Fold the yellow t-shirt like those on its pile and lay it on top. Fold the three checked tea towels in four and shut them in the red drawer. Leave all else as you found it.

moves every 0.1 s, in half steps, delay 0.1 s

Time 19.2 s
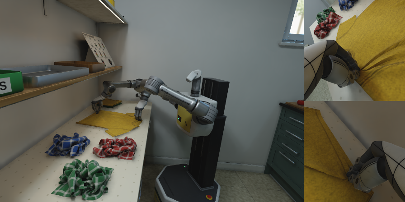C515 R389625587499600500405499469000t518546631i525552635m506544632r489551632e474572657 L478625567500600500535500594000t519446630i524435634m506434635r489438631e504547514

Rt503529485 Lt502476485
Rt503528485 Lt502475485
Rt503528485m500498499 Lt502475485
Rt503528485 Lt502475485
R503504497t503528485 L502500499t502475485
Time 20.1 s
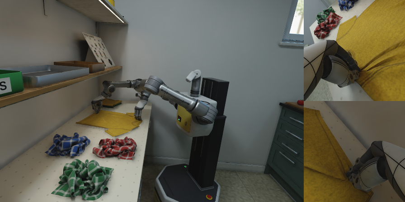C515 R388625587500600500405500469000t518547631i526552635m505541630r489551632e474572657 L478624567500600500535500594000t519446630i524437634m505435635r489438631e505546514

R504466498t503527485 L504468500t503475485
R502474499t503527485m500499499 L504474498t503474485i499516493m500511495
R502482499t503527485 L502482499t503474485
R502490499t503526486i494482490m500503499r500504500 Lt503474484
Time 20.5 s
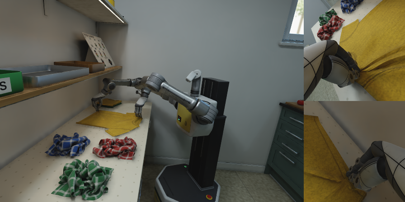C515 R389619587500600500405500469000t518548631i526552635m505541630r489551632e474569656 L478618567500600500535500594000t519447631i524437634m505436635r489439631e507541513

R502494499t503526486 Lt503474484
Rt503527485i494480489 Lt503474484
Rt505524486i495479489 L502498499t503474484
R504498500500502500500t504519489i496483491m500502501r500503500 Lt503474484
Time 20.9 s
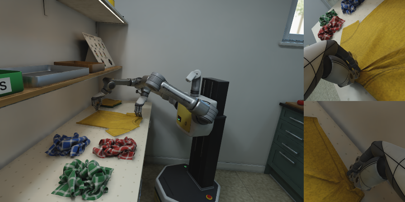C515 R388618587500600500405500469000t519550630i525556636m505544630r489555632e474569656 L478617568500600500535500594000t519446631i525438634m505437634r489439631e507541513

R506498504500506500500t500500497i500500498m500514504r500513501 L504498498t503474484
R506496508500510500500t495474503i502518502m501534507r500525501 Lt503474484
R506496513500512500500t493461503i503530501m501536506r500526500 Lt503474484
R508496514500516500500t494468504i501526501m501523502r500515499 Lt503474484
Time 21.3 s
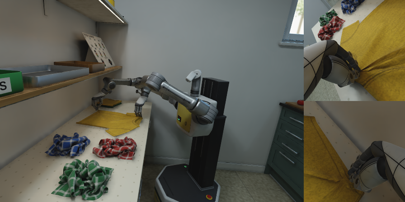C515 R389618588500600500404500473000t518546630i525561636m505559634r489568633e475568657 L478617568500600500535500594000t519446631i525438634m505437634r489439631e507541513

R510498513500518500500i500514499m500512499r500509499 Lt503474484
R511498515500520500500 Lt503474484
R510498517502520499500t500499500i500501499 Lt503474484
R510496517502520499500t500501500 Lt503474484
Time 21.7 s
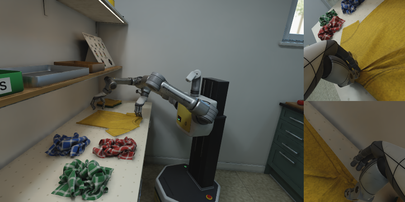C515 R390618592500600499401500486056t513514634i526587637m506585635r489586632e476566659 L478617568500600500535500594000t519446631i525438634m505437634r489439631e507541513

R511498515500518500500 Lt503474484
R511502515500518500500 Lt503474484
R511508515500520500500t500501500i499499499 Lt503474484
R510512513502518499500 Lt503474484
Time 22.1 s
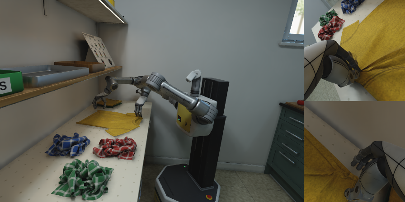C515 R392618596500600499400500501056t513515634i526587636m506586635r489587632e478565660 L478617568500600500535500594000t519446631i525438634m505437634r489439631e507541513

R509514511502516499500 Lt503474484
R509512509501514502500 Lt503474484
R508510507501510502500 Lt503474484
R506504504500506500500 Lt503474484
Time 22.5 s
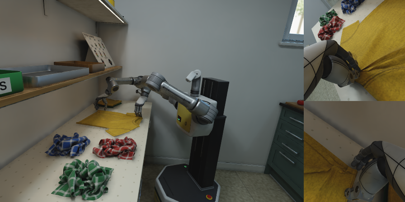C515 R394621598500600500401500513055t513515634i525586635m506586635r489587632e478565660 L478617567500600500535500594000t519446631i525438634m505437634r489439631e507541513

R504500500 Lt503474484
Lt503474484
R502498499 Lt503474484
Lt503474484
Lt503474484
Lt503474484
Lt503474484
Lt503474484
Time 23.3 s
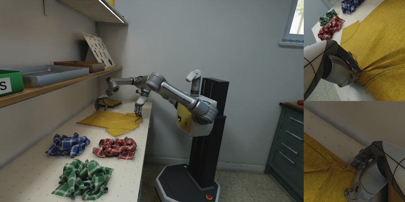C515 R394622599500600500401500516055t513515634i525586635m506586635r489587632e478565660 L478617568500600500535500594000t519446631i525438634m505437634r489439631e507541513

R502500499 Lt503474484
R502508499 Lt503474484
R504514498 Lt503474484
R504514498 Lt503474484
R502512499 Lt503474484
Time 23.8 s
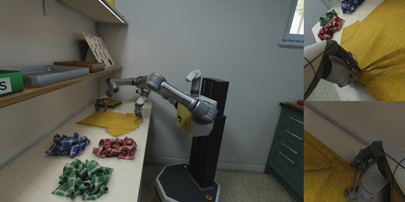C515 R394625599500600500401500516055t513515634i525586635m506586635r489587632e478566661 L478617568500600500535500594000t519446631i525438634m505437634r489439631e507541513

R503510501 Lt503474484
R503510501i500500501 Lt503474484
Rm501500501 Lt503474484
Rt500500501 Lt503474484
R503508501 Lt503474484
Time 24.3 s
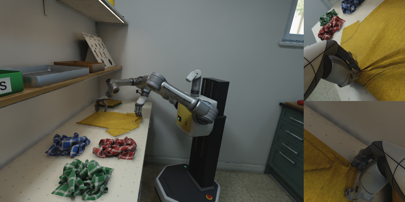C515 R394625599499600499401499516054t513515634i525586636m506586635r489587632e478566661 L478617567500600500535500594000t519446631i525438634m505437634r489439631e507541513

Rt500501501 Lt503474484
R503508501502500499500 Lt503474484
Lt503474484
Ri500500499 Lt503474484
Lt503474484
R504508500t501503500i500497500m500497501r500497500 Lt503474484
Rt501505499i500496500m500495500r500495500 Lt503474484
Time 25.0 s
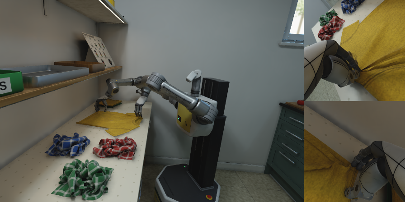C515 R394625599500600500401500516054t513516635i525586635m507586635r489587632e478566660 L478617567500600500535500594000t519446631i525438634m505437634r489439631e507541513

R506508499i500496500r500495500 Lt503474484
Rt501505500i500495500m500499500r500495500 Lt503474484
R508506499r500495500 Lt503474484
Rt501504500i500496500r500494500 Lt503474484
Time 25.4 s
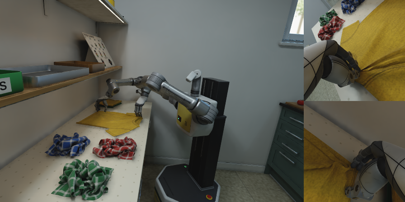C515 R395625599499600500401499516048t513519634i525580635m507586635r489581632e478566661 L478617568500600500535500594000t519446631i525438634m505437634r489439631e507541513

R506508499t501505500i500496500m500499500r500494500 Lt503474484
R506508499i500496500m500499500r500494500 Lt503474484
R506506499t501505500i500496500m500499500r500494500 Lt503474484
R506506499t501505500i500495500m499500500r500494500 Lt503474484
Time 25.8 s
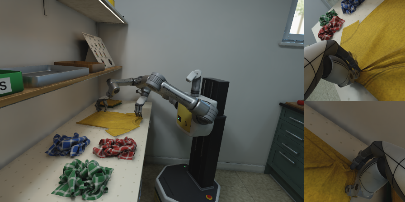C515 R395625599500600500401500516043t514522634i525576635m507587635r489573632e478566661 L478617568500600500535500594000t519446631i525438634m505437634r489439631e507541513

R506508499t501505500i500495500r500494500 Lt503474484
R506508499t501505500i500495500r500494500 Lt503474484
R505506498t501505500i500495500r500494500 Lt503474484
R505508498t501505500i500494500r500494500 Lt503474484
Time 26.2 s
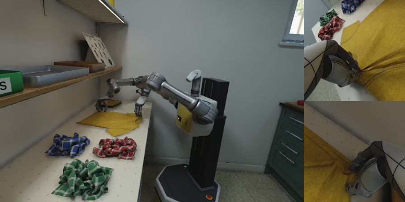C515 R396625599500600500401500516038t514525634i525571636m506588635r489565632e478566661 L478617568500600500535500594000t519446631i525438634m505437634r489439631e507541513

R505508498t501506500i500494500r500494500 Lt503474484
R507508497i500493499m501500500r500494500 Lt503474484
R505508498t501507499i500492499r500494500 Lt503474484
Rt501507499i500492499r500494499 Lt503474484
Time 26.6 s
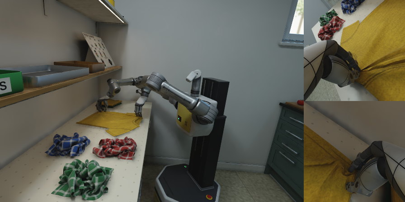C515 R397625599500600500401500516031t515529635i525566636m506587635r489558632e479566662 L478617568500600500535500594000t519446631i525438634m505437634r489439631e507541513

Ri500494500r500495499 Lt503474484
Rt500501500i500494500 Lt503474484
Ri499493499 Lt503474484
Ri499492499 Lt503474484
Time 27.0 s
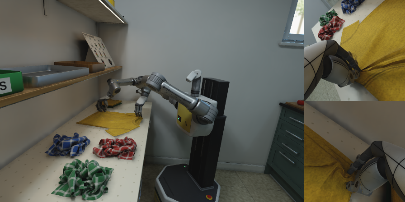C515 R397625599500600500401500516028t515529635i526560636m507587635r489552631e479566662 L478617568500600500535500594000t519446631i525438634m505437634r489439631e507541513

Ri499493498 Lt503474484
Rt501508498i499496498m500498500r500512501 Lt503474484
Rt503524493i497489495m499493499r500514500 Lt503474484
Rt504537486i496486492m499489498r500511500 Lt503474484
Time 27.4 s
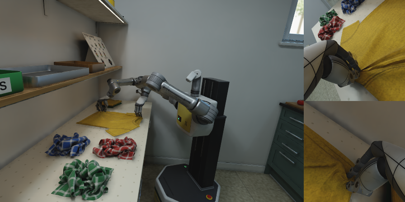C515 R397625599500600500401500516021t515530634i524549634m507586635r489558631e479566662 L478617568500600500535500594000t519446631i525438634m505437634r489439631e507541513

Rt505539483i496484491m500489498r500503500 Lt503474484
Rt505538482i495482490m500492498r500499500 Lt503474484
Rt504536483m500495499r500498500 Lt503474484
Rt504536483m500497500r500497500 Lt503474484
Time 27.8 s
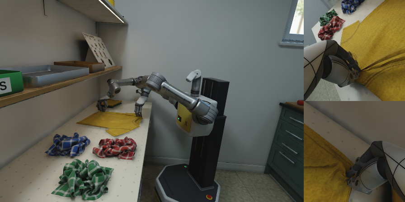C515 R397625599500600500401500516008t517538633i525551635m506574632r489564631e479566662 L478617567500600500535500594000t519446631i525438634m505437634r489439631e507541513

Rt505537482i493479489m500497500 Lt503474484
Rt505537482m500497500r500497500 Lt503474484
Rt505537482 Lt503474484
Rt505537482m500498500r500497500 Lt503474484
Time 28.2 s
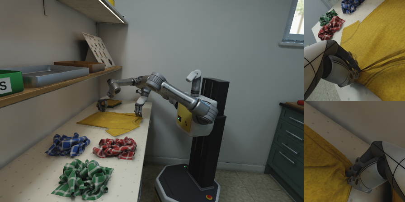C515 R397625599500600500401500516005t517540633i526553635m506570632r489561631e479566662 L478617568500600500535500594000t519446631i525438634m505437634r489439631e507541513

Rt505537482m500498500 Lt503474484
Rt505537481r500498500 Lt503474484
Rt505537481m500498499 Lt503474484
Rt505537481m500498499r500499500 Lt503474484
Rt505537481 Lt503474484
Rt505537481 Lt503474484
R500504500t505537481r500499500 Lt503474484
R500502500t505537481 Lt503474484
R500498500t505537481 Lt503474484
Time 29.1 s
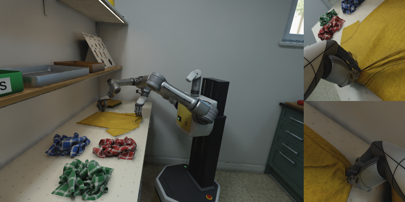C515 R397625599500600500401500516002t517542634i527554636m506568632r489557631e479566662 L478617568500600500535500594000t519446631i525438634m505437634r489439631e507541513

R502494499t505537481m500498500 Lt503474484
R502488499t505536481 Lt503474484
R502480499t504534482 Lt503474484
R502474499t504532482r500499500 Lt503474484
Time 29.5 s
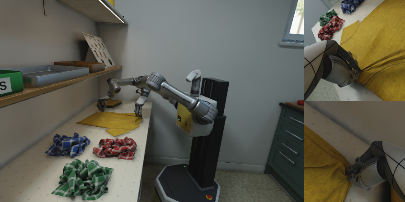C515 R397624599500600500401500516000t518547633i528557636m506567632r489556631e479565662 L478617568500600500535500594000t519446631i525438634m505437634r489439631e507541513

R503472497t502525485i491477488 Lt503474484
R503472497t502525485 Lt503474484
R504476498t498490504i497496499m500505503r500499500 Lt503474484
R502484499t498493504m500501503r500496500 Lt503474484
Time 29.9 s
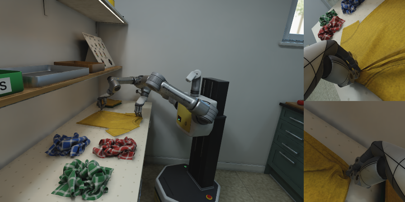C515 R397619599500600500401500516000t520554630i528555636m506566632r489556631e479564662 L478617567500600500535500594000t519446631i525438634m505437634r489439631e507541513

Rt499493504i497499499r499500500 Lt503474484
Rm500497501r500501500 Lt503474484
Rm500496500r500502500 Lt503474484
R504496498500498500500t499494500i500504499m500494500r500507500 Lt503474484
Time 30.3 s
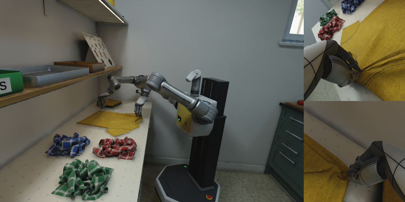C515 R397617599500600500401500516000t518546635i526557636m506567635r488555631e479563661 L478617568500600500535500594000t519446631i525438634m505437634r489439631e507541513

R504496498500496500500t499491499i500508499m500498500r500509500 Lt503474484e502496505
R503496497500492500500t498488499i499511500m500504500r500509499 L502498499t503474484
R505496496500486500500t498488500i499512500m500509500r500510500 Lt503474484
R506498493500482500500t498489500i500511500m500511500r500511500 L500498500t503474484e496510500
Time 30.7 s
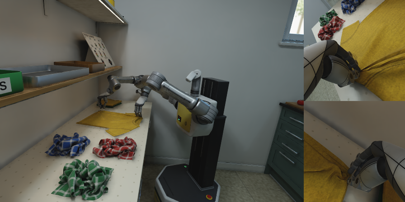C515 R397617598500600500401500513010t516538634i525564635m506564635r489563631e480563662 L478617568500600500535500594000t519446631i525438634m505437634r489439631e508540514

R507498492500482500500t498489500i500511500m500511500r500512501 L497498499t503474484e494514501
R507498492500480500500t498489500i500511500m500511500r500512500 L497500499t503474484
R507496492500480500500t498489500i500511500m500511500r500512500 Lt503474484
R506496493498480501500t498489500i500510500m500510500r500512500 L500500500t503474484
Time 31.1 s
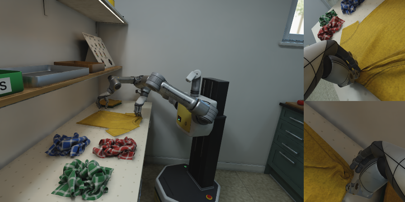C515 R398617597500600500400500499038t514524634i525578635m506578635r489578631e481564664 L477617568500600500535500594000t519446631i525438634m505437634r489439631e507541514

R507496492498480501500 L497500499t503474484
R507498492500480500500r500504500 L496500500t503474484
R507500492500480500500 L496500500t503474484
R506498493500480500500 L498500501t503474484
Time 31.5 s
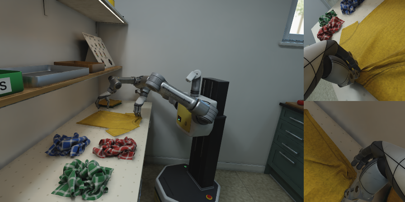C515 R399617595500600500401500483059t512513634i525588635m506588635r489589631e482565665 L476617568500600500535500594000t519446631i525438634m505437634r489439631e507542514

R507500492500480500500 L498502501t503474484
R508504490498480501500 L496502500t503474484
R507510490498480501500 L496502500t503474484e492516501
R507512492500480500500 L496502502t503474484e492518501
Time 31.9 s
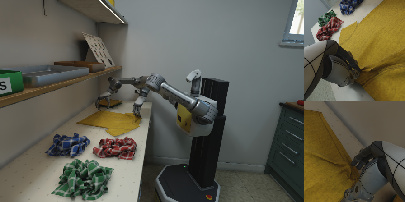C515 R400618594500600500405500469059t512513634i525588635m506588635r489589631e482567667 L475618568500600500535500594000t519446631i525438634m505437634r489439631e507542514

R507514492500482500500 L496502500t503474484e495514502
R506510493500486500500 L496502500t503474484
R505506496500490500500 Lt503474484
R505504496500494500500 L500500500t503474484
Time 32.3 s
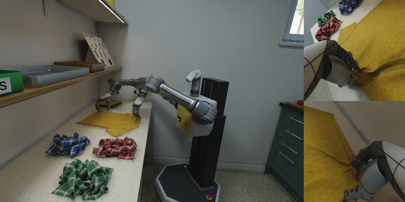C515 R401621592500600500410500456059t512513634i525588635m506588635r489589631e482570668 L474619568500600500535500594000t519446631i525438634m505437634r489439631e506545514

Lt503474484
R504498498 Lt503474484
Lt503474484
Lt503474484
R502498499 Lt503474484
Lt503474484
Lt503474484
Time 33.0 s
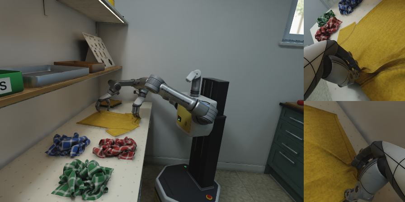C515 R401622592500600500411500454059t512513634i525588635m506588635r489589631e482570668 L473619569500600500535500594000t519446631i525438634m505437634r489439631e506545515

Lt503474484
R504504498 Lt503474484
R504512498 Lt503474484
R502516499 Lt503474484
R502516499 Lt503474484
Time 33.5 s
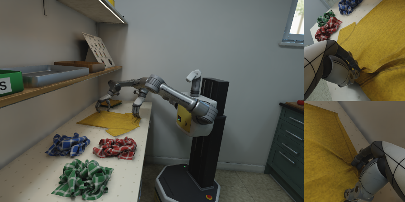C515 R401624592500600500411500454059t512513634i525588635m506588635r489589631e482571668 L473619569500600500535500594000t519446631i525438634m505437634r489439631e506545515

R502512499 Lt503474484
R504508498 Lt503474484
R504508498 Lt503474484
Rt500501500i500501500 Lt503474484
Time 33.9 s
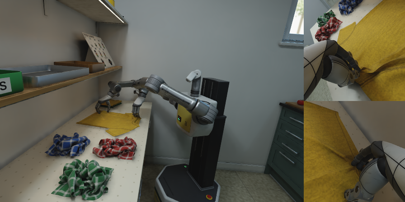C515 R401625592499600500411499454060t512512634i525588635m506588635r489589631e482572668 L473619569500600500535500594000t519446631i525438634m505437634r489439631e506545515

Lt503474484
R502506499m501501501 L501498497t503474484
Lt503474484
Lt503474484
Lt503474484
Lt503474484
Ri500499500m500500501r500499500 Lt503474484
R504504500t501505500i500496500m500496501r500495500 Lt503474484
Ri500495500 Lt503474484
Ri500495500m500495500r500495500 Lt503474484
Rt501505500i500495500m500495500r500495500 Lt503474484
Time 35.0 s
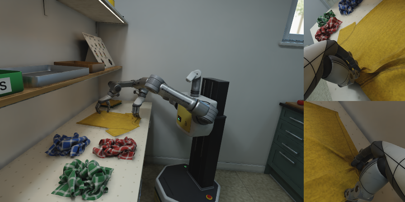C515 R401625592499600500411499454055t513515634i525585635m506588635r489586631e482572668 L473619568500600500535500594000t519446631i525438634m505437634r489439631e506545514

Ri500495500m500495500r500495500 Lt503474484
Rm500495500r500495500 Lt503474484
Rt501505500i500495500m500495500r500495500 Lt503474484
R502504499i500495500m500495500r500495500 Lt503474484
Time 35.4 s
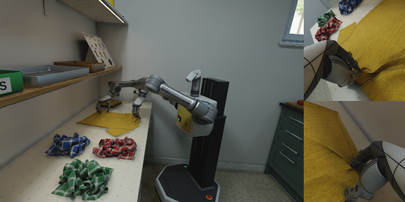C515 R401625592499600500411499454050t513516634i525581635m506583635r489580631e482572668 L473619568500600500535500594000t519446631i525438634m505437634r489439631e506545514

Rt501506500i500495500m500495500r500495500 Lt503474484
Ri500495500m500495500r500495500 Lt503474484
Rt501506500i500494500m500495500r500495500 Lt503474484
Rt501506500i500494500m500495500r500495500 Lt503474484
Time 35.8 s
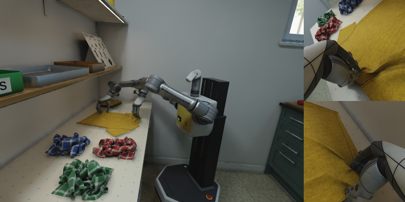C515 R401625592499600500411499454043t513519634i525578636m506578635r489573631e482572668 L473619568500600500535500594000t519446631i525438634m505437634r489439631e506545514

Rt501507500i500493500m500495500r500495500 Lt503474484
R504504500t501507500i499492500m500495500r500495500 Lt503474484
Rt501507500i499497499m500494500r500495500 Lt503474484
R504504500t501507500m500494500r500495500 Lt503474484
